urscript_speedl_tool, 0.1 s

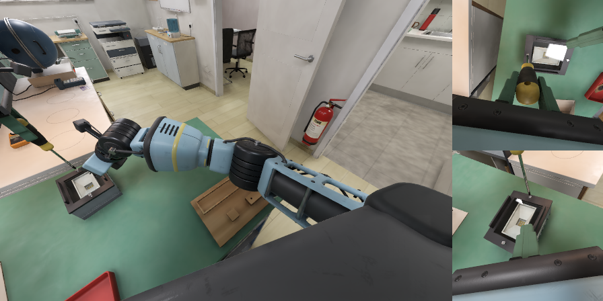R -401 372 282, -76 64 8, 11 1 99, 0. L -523 258 309, 1 100 -1, 68 -1 -74, 33. Base. Head -18 47. Camera 500, 0 73 69, 100 0 0

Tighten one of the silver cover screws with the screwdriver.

speedl(in_tool([0.000, 0.000, 0.000, 0.00, 0.00, 0.00]), a=5) # right
rq_move(254) # right
speedl(in_tool([0.003, 0.006, 0.001, -0.05, -0.01, -2.19]), a=5) # left
rq_move(254) # left
set_base([0.000, 0.000, 0.00])
set_head([0.00, 0.00])
